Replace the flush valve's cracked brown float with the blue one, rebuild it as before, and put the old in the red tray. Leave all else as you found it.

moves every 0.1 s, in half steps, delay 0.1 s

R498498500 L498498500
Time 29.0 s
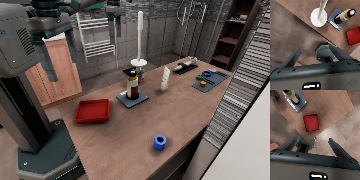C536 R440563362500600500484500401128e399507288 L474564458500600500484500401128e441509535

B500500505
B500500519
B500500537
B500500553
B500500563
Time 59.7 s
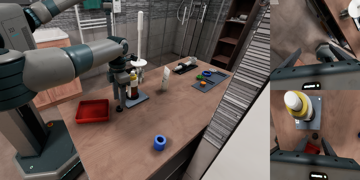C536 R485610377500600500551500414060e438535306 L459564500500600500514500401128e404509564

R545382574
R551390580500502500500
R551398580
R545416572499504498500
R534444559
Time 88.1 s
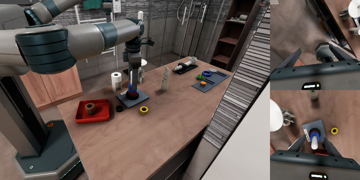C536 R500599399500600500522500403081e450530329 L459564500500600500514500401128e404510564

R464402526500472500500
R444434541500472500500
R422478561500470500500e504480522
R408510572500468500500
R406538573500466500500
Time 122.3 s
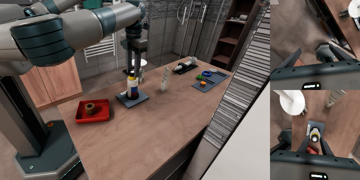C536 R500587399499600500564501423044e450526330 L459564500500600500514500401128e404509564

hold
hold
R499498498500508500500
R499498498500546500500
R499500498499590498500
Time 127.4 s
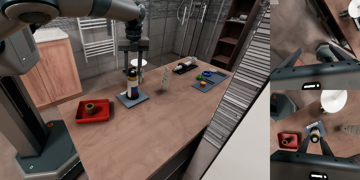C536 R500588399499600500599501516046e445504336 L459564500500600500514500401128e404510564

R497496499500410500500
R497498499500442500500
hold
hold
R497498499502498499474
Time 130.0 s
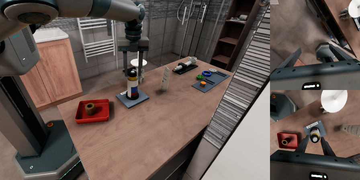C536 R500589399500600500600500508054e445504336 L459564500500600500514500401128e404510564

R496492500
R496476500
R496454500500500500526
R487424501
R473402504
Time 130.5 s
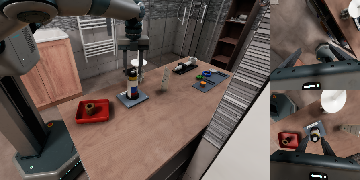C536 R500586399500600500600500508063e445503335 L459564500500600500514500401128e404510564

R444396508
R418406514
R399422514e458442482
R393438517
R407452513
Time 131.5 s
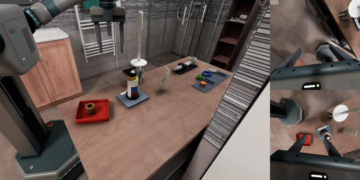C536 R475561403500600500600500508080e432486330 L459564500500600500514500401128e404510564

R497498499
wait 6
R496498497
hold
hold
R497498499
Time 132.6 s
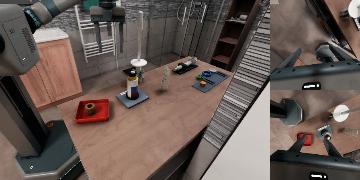C536 R475561403500600500600500508080e432486330 L459564500500600500514500401128e404510564

hold
hold
hold
hold
hold
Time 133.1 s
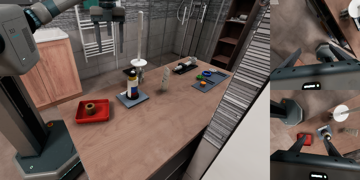C536 R475561403500600500600500508080e432486330 L459564500500600500514500401128e404510564

hold
hold
hold
hold
hold
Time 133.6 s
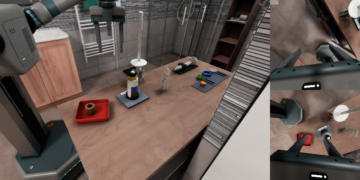C536 R475561403500600500600500508080e432486330 L459564500500600500514500401128e404510564

done
